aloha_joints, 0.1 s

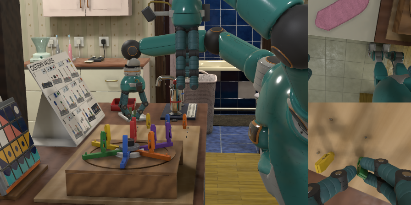R joints 121 92 -100 81 108 -84 -15, 526 -478 62, -1 0 -100, 90 44 -1, 6, tips 0 -13 145, 12 9 147, -12 12 146. L joints 169 94 -97 108 -48 116 -35, 344 296 324, 0 0 -100, 0 -100 0, 126, tips 0 75 145, 12 -74 147, -12 -74 147. Torso joints 392. Base. Camera 353 1223 466, 6 -98 -20, -100 -6 -2
[2.949, 1.639, -1.695, 1.884, -0.839, 2.025, -0.614, 1.00, 0.000, 0.075, 0.145, 0.012, -0.074, 0.147, -0.012, -0.074, 0.147, 2.112, 1.614, -1.748, 1.412, 1.879, -1.463, -0.258, 0.05, 0.000, -0.013, 0.145, 0.012, 0.009, 0.147, -0.012, 0.012, 0.146, 0.392, 0.000, 0.000, 0.000]

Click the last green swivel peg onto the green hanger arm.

[2.949, 1.639, -1.695, 1.884, -0.839, 2.025, -0.614, 1.00, 0.000, 0.075, 0.145, 0.012, -0.074, 0.147, -0.012, -0.074, 0.147, 2.112, 1.614, -1.748, 1.412, 1.879, -1.463, -0.258, 0.01, 0.000, -0.014, 0.145, 0.012, 0.004, 0.147, -0.012, 0.007, 0.146, 0.392, 0.000, 0.000, 0.000]
